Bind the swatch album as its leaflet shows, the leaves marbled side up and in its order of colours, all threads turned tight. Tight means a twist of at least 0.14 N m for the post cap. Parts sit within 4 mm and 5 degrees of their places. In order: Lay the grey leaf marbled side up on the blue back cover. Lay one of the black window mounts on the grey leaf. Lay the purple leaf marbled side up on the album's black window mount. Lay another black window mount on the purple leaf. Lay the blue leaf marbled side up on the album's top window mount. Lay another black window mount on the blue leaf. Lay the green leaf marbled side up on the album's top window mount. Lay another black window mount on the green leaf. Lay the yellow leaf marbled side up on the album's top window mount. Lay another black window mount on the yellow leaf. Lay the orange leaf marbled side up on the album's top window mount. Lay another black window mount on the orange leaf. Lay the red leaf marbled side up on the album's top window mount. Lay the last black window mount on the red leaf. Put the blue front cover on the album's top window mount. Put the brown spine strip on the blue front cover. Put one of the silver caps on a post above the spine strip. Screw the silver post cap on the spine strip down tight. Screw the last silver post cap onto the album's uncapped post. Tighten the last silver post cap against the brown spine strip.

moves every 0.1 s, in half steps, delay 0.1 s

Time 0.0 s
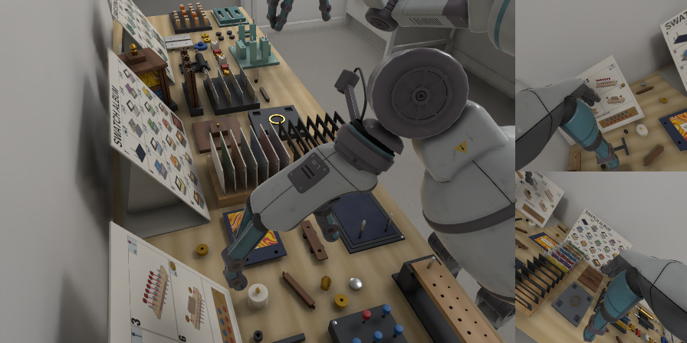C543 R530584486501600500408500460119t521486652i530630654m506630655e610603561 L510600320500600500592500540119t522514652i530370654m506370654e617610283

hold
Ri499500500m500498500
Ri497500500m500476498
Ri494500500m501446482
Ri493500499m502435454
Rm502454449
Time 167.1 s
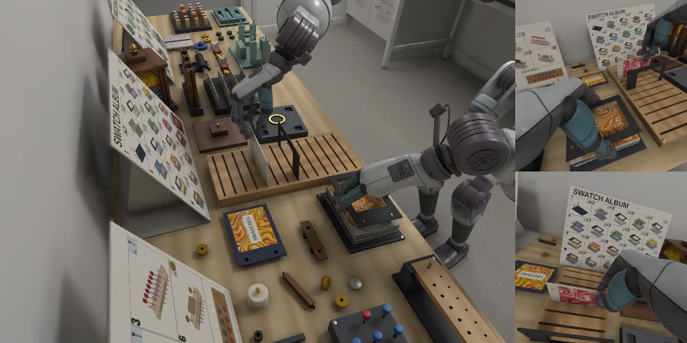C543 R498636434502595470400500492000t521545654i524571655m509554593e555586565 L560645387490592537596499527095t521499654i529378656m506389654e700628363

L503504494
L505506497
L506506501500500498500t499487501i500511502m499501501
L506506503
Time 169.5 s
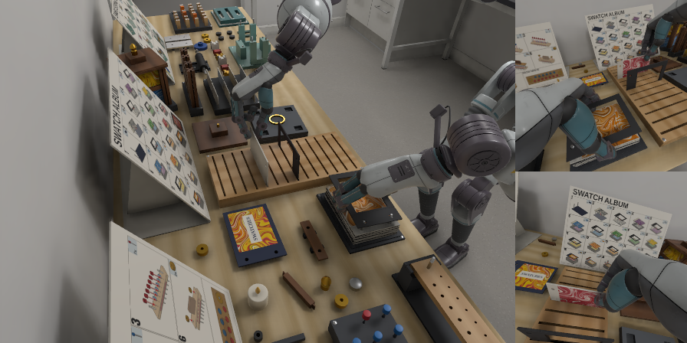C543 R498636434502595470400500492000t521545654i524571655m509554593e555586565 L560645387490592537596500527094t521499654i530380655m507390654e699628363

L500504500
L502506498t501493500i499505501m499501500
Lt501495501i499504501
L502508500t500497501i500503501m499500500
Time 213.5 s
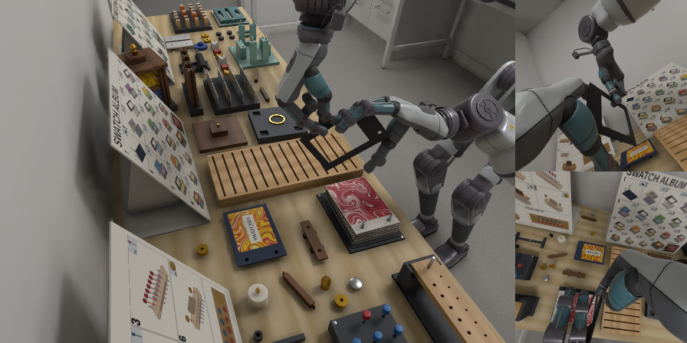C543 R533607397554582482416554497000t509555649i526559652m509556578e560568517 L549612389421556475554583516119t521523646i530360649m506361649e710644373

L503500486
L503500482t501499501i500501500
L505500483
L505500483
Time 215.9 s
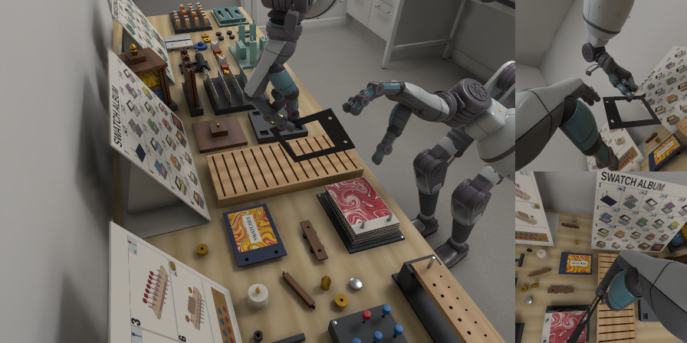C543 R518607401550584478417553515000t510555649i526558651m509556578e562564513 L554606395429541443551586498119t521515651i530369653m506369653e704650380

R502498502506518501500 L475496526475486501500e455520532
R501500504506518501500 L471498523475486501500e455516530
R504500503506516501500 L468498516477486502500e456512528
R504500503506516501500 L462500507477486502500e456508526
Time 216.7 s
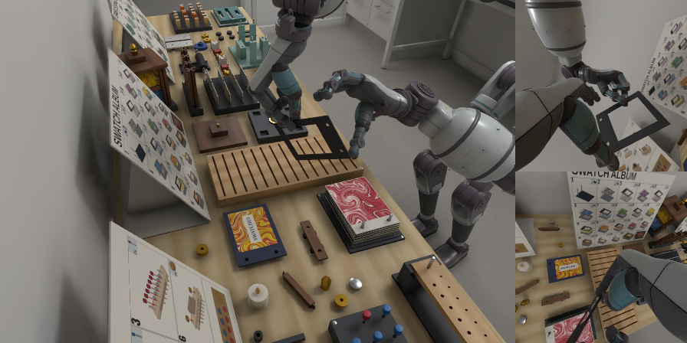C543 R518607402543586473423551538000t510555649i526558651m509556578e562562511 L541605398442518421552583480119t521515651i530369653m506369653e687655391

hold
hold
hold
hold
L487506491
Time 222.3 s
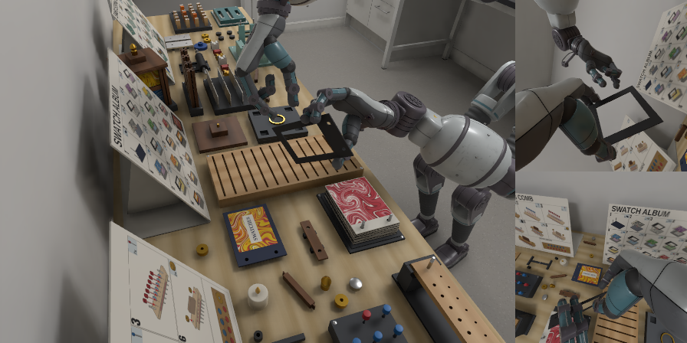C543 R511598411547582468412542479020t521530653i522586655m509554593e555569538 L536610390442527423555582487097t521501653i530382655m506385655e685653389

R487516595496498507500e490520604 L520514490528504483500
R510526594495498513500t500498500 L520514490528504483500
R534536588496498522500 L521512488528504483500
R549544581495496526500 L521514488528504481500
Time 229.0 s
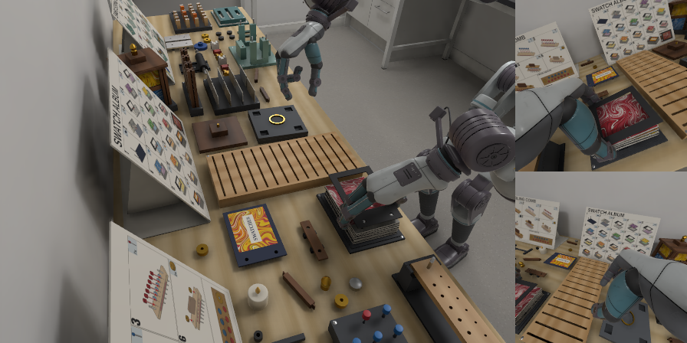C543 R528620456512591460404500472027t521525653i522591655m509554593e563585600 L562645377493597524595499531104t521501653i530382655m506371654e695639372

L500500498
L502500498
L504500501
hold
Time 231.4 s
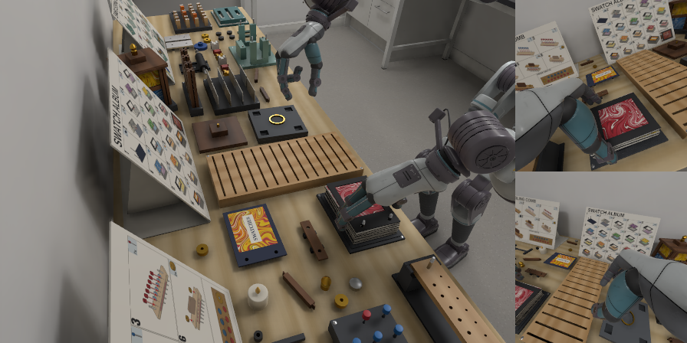C543 R528620456512591459404500472027t521525653i522591655m509554593e563585600 L562646377493597524595499531119t521511653i530374655m506364652e695640372

Lm500501500
Li500496499m500502501
Lm500503501
L500502500m500503501
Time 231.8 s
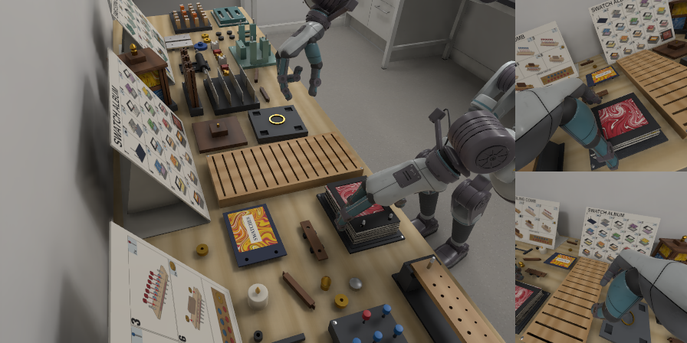C543 R528620456512591459404500472027t521525653i522591655m509554593e563585600 L562646377493597524595499531119t521513652i530373655m506365652e695640372

L500504500m500503501
L500504500m500503502
Lm500503502
L500480500
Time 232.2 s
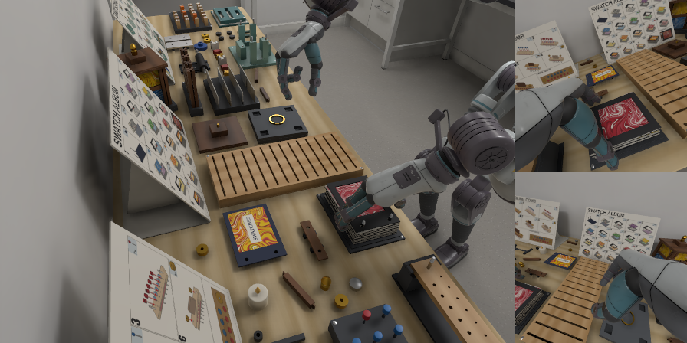C543 R528620456512591459404500472027t521525653i522591655m509554593e563585600 L562647377493597524595499531119t521513652i530372654m506369654e696640372

L496456501m500502500
L466452497496500499500
L431466497492502498500
L407484496490502498500
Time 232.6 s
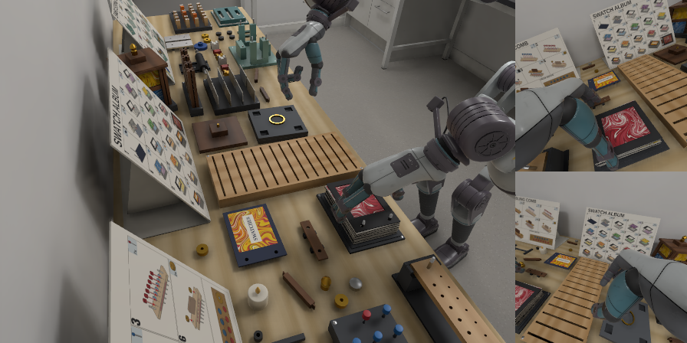C543 R528619456512591460404500472027t521525653i522591655m509554593e563585600 L552638377494598520595500530119t521513652i530372654m506371654e686635372

L397496496488500498500
L397500496486500497500
L399500495486500499500
L399502495486500499500
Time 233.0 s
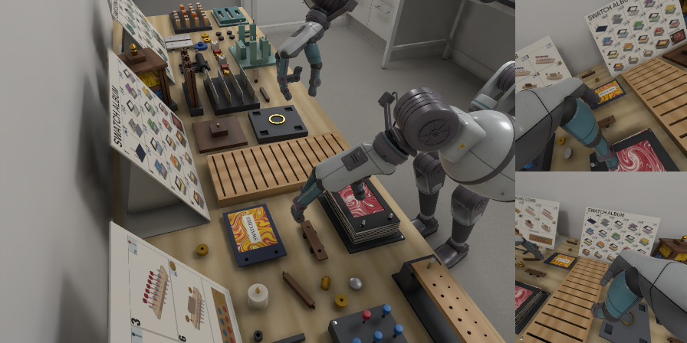C543 R528620456512591460404500472027t521525653i522591655m509554593e563585600 L533638375497599513595499530119t521513652i530372654m506371654e665628377

L399506495486500499500
L399514495488500500500
L403526493488500500500
L411530495488500500500e433460538
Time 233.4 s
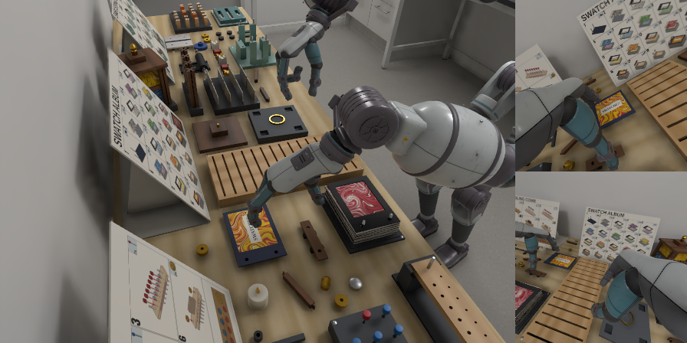C543 R528620456512591460404500472027t521525653i522591655m509554593e563585600 L509642373500600504596499529119t521513652i530372654m506371654e645619386

L423530495487500502500e442464537
L448522496491500502500
L470516498493500503500
L486510497
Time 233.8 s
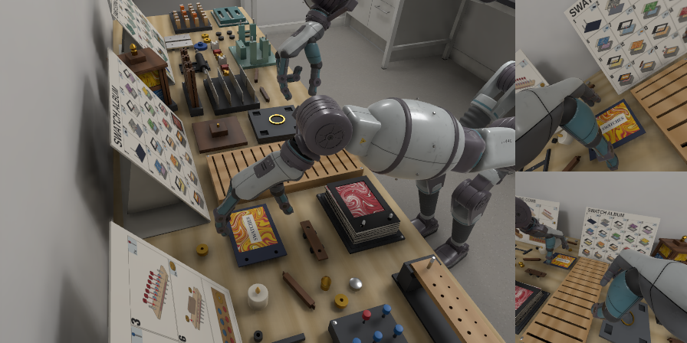C543 R528620456512591460404500472027t521525653i522591655m509554593e563585600 L499646373500600500596500529119t521513652i530372654m506371654e635612393

L494504499
hold
L500500500500500500500
hold
hold
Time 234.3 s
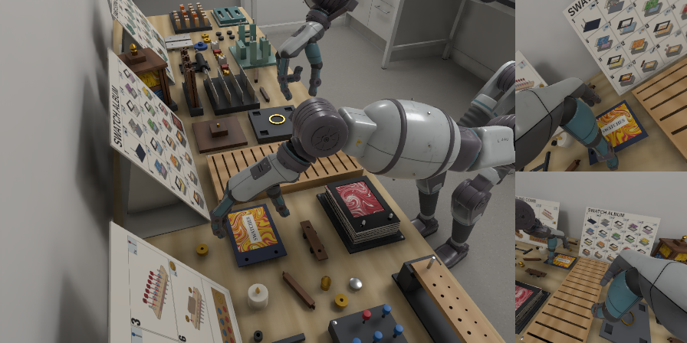C543 R528620456512591459404500472027t521525653i522591655m509554593e563585600 L498646372499600499596501529119t521513652i530372654m506371654e635612393

L501520504
L501536506
L501542504
L500532502
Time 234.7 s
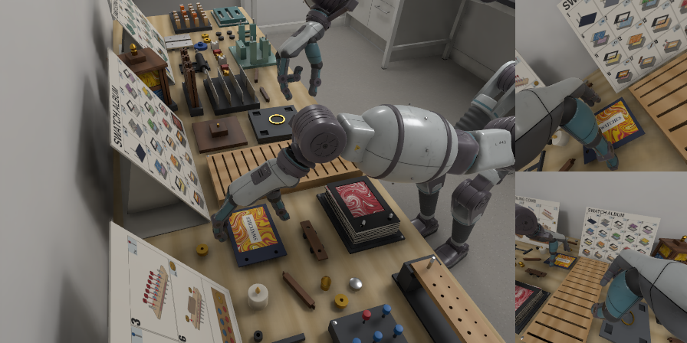C543 R528620456512591460404500472027t521525653i522591655m509554593e563585600 L498652373499600499596501529119t521513652i530372654m506371654e635615394

L500528500
L500520500
L500510500
L500504500
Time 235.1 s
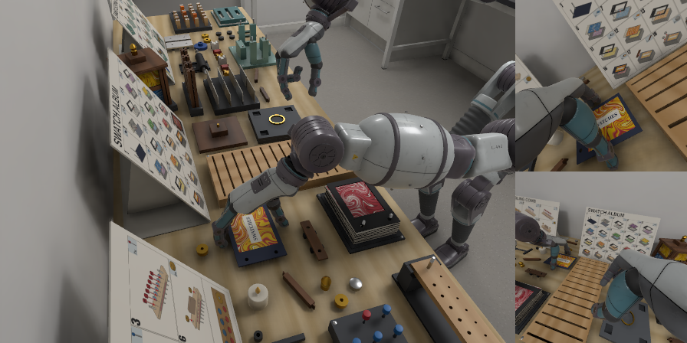C543 R528620456512591460404500472027t521525653i522591655m509554593e563585600 L498657373499600499596501529119t521513652i530372654m506371654e636617395

hold
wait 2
L500502500
hold
L500502500
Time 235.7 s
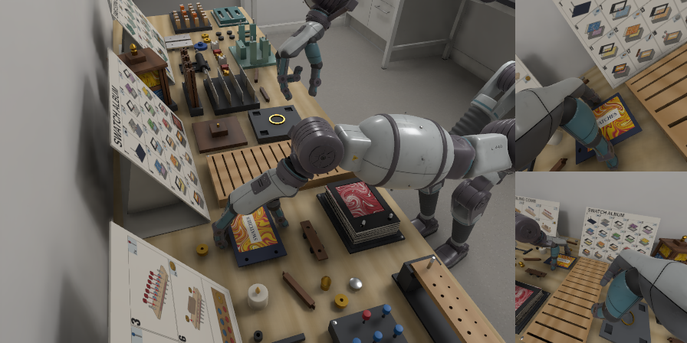C543 R528620456512591459404500472027t521525653i522591655m509554593e563585600 L498657373499600499596501529119t521513652i530372654m506371654e636617395

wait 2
Lt500494501i500503500m500504500
Lt500491501i500507500m500507500
Lt500488501i500509500m500510500
Lt501491501i500508499m500505500
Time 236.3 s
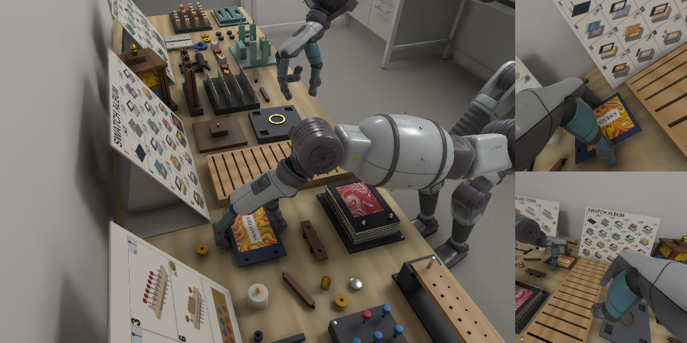C543 R528620456512591459404500472027t521525653i522591655m509554593e563585600 L498657373499600499596501529108t521506653i530379656m506377654e636617395

Lt501502501i500497499m500505500
Lt500501500i500502501m500502500
Lt499490502i500510502m500505501
Lt500477503i499517502m500507500
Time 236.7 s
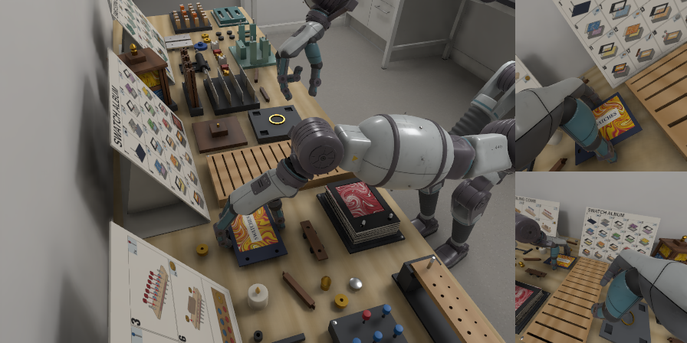C543 R528620456512591459404500472027t521525653i522591655m509554593e563585600 L498657373499600499596501529104t521505654i530381655m506381654e636617395

Lt500476503i499515501m500508500
Lt500476502i499516501m500508500
Li500516501m500508500
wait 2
L500486500
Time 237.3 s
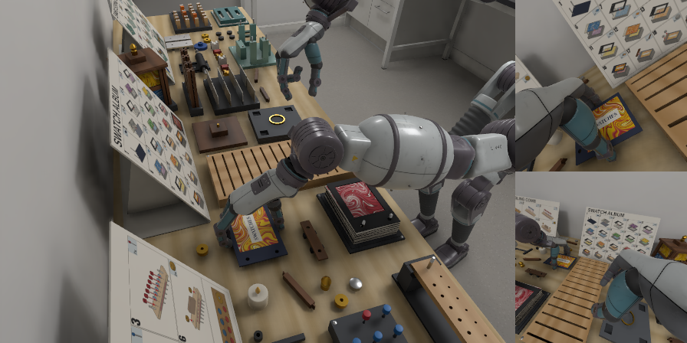C543 R528620456512591459404500472027t521525653i522591655m509554593e563585600 L498657373499600499596501529100t520503654i530383655m506382655e636617395

L502468500
L502438500
L508422502
L533424509
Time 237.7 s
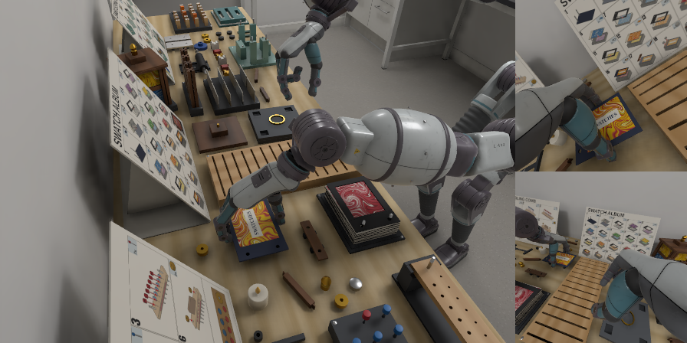C543 R528620456512591459404500472027t521525653i522591655m509554593e563585600 L499645373499600499596501529100t520503654i530383655m506382655e636614393

L562442514502500500500e547516456
L584468517e569534450
L596490519504500499500
L602502522
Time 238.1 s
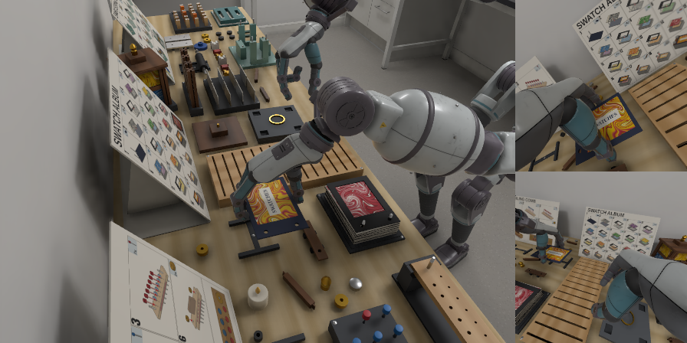C543 R528620456512591459404500472027t521525653i522591655m509554593e563585600 L516637377498600499596502529100t520503654i530383655m506382655e650621383

L600500522504502499500
L600500522504502499500
L602500522505500497500
L602500522505500497500
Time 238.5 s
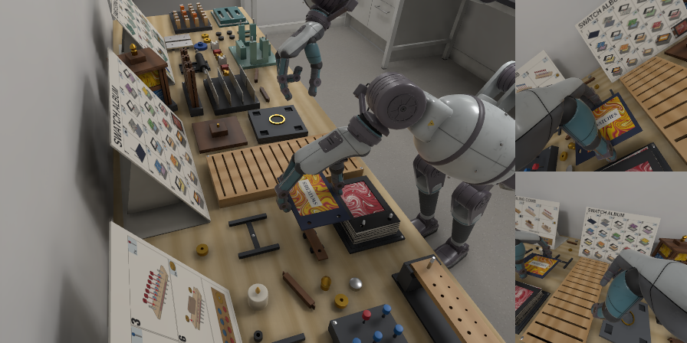C543 R528620456512591459404500472027t521525653i522591655m509554593e563585600 L537636382497600501596503529100t520503654i530383655m506382655e668630377

L600502522e581520471
L590504518504500499500
L575508515
L545518509
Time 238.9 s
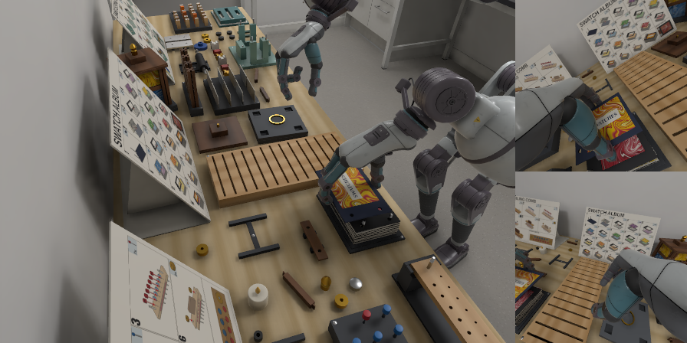C543 R528620456512591459404500472027t521525653i522591655m509554593e563585600 L555637386496600503596503529100t520503654i530383655m506382655e684634372

L516522503
L500518502
L498508500
hold
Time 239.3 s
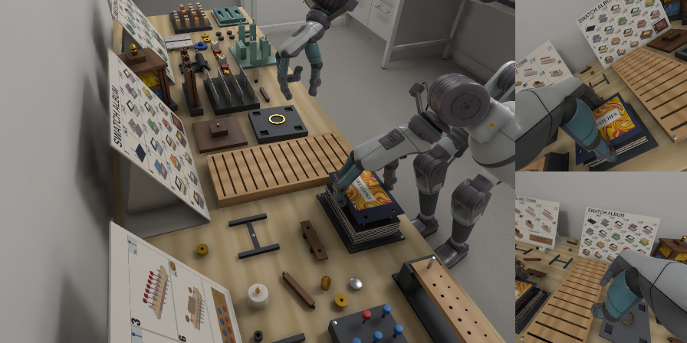C543 R528620456512591459404500472027t521525653i522591655m509554593e563585600 L559640387497600503596502529100t520503654i530383655m506382655e687636372

hold
Lt502478502
hold
hold
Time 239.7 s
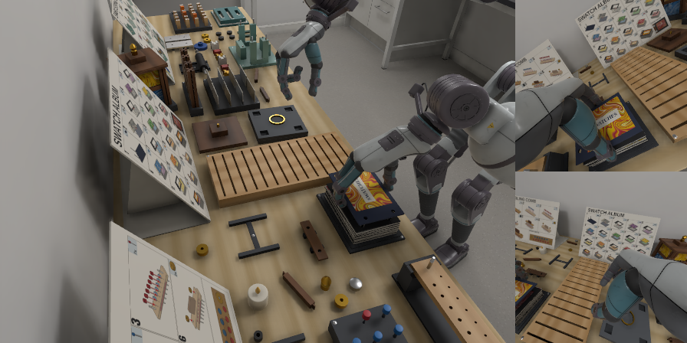C543 R528620456512591459404500472027t521525653i522591655m509554593e563585600 L559640387497600504596502529100t521503654i530383655m506383655e687636372

L500506500500502502500
L500510500499502504500
L502512500
L502510500
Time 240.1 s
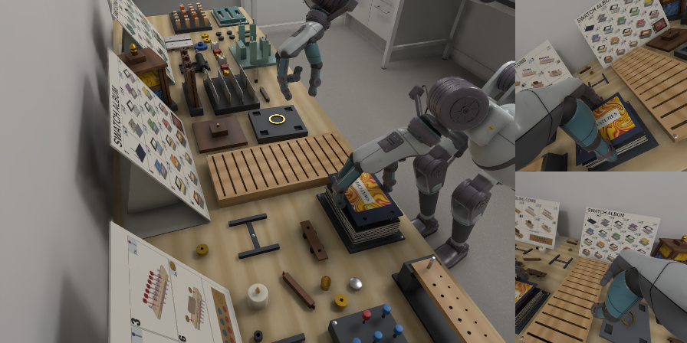C543 R528620456512591459404500472027t521525653i522591655m509554593e563585600 L559642387496600503596503528100t521503654i530383655m506383655e688637372

L498506502
hold
L498500500
L501502496
